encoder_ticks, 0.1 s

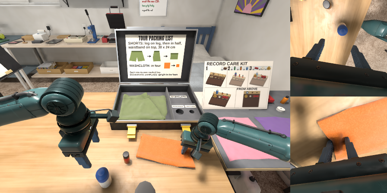R joints 52 50 -76 106 65 -75 -113, 410 -193 797, 3 12 -99, 21 97 13, 31. L joints 75 49 -72 134 88 -101 -7, 315 162 984, 0 0 -100, -100 0 0, 70. Torso joints 408. Base. Head 0 38. Camera 115 0 1349, 79 0 -62, 0 -100 0
2638,2613,1186,3257,2790,1194,764,31,2902,2611,1229,3576,3045,896,1969,70,408,0,0,2048,2048,2480

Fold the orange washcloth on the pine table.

2636,2609,1184,3254,2787,1195,766,26,2903,2610,1229,3575,3046,896,1968,69,408,0,0,2048,2049,2480
